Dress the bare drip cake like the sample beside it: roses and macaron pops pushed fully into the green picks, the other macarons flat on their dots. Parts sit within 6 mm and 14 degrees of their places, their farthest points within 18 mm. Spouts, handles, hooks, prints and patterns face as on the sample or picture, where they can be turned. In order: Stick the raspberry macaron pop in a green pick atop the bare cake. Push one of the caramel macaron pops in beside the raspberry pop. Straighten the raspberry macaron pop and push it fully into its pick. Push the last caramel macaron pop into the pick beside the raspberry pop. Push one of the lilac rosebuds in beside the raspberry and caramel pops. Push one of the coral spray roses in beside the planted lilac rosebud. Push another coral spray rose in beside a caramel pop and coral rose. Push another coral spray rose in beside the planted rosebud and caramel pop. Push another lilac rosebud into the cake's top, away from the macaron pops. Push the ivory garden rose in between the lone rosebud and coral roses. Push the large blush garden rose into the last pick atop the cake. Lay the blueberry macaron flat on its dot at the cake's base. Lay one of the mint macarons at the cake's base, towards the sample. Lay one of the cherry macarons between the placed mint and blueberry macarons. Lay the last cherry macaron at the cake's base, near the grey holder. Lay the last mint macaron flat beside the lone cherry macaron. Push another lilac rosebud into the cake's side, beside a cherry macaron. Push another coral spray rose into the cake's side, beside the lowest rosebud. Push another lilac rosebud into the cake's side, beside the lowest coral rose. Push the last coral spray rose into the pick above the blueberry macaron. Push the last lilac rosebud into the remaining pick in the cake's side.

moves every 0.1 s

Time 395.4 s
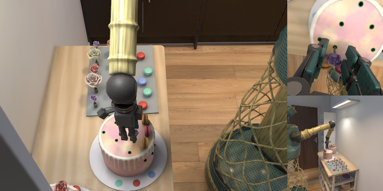C553 R492736387505600500514499599036e502610485

R505492501501510504500
R504493500501508503500
R502496500500504502500
hold
R500500500
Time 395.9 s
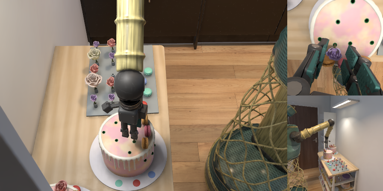C553 R494733387499600500525500597036e504604484

R500501500500500500471
hold
R501499499
hold
hold
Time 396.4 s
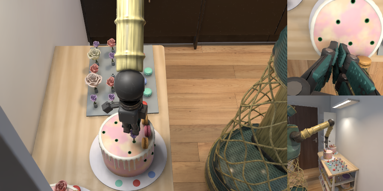C553 R494733387499600500525500597004e504604484

hold
R500505500e497506501
R500513500
R500519500
R501521500
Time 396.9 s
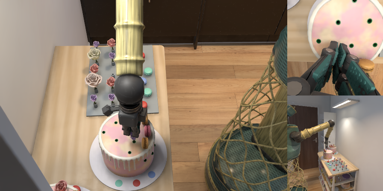C553 R494739387500600500525500597004e503607483

R501520500
R500516500
R500511500
hold
R500506500500500500500
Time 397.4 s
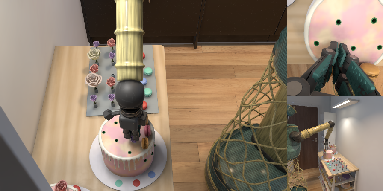C553 R494743387500600500525500597003e502610480

hold
hold
hold
R500495499500500500513
R500487500e502495507
